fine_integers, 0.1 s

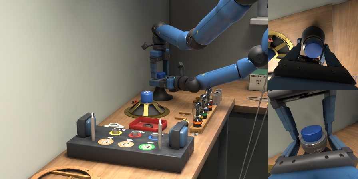R 683 89 88, 99 7 -9, 7 -100 0, 94. L 679 87 124, 0 0 -100, 12 -99 0, 80. Base. Camera -924 1567 643, 75 -61 -26, -64 -77 -2
68320,8855,8848,-22808,-777,-20929,9400,67900,8687,12421,31356,1809,-27,7994,0,0,0

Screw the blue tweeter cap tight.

67995,8787,8906,-22808,-800,-20916,9400,67858,8762,12879,31357,1781,-26,7994,-5,-4,-2
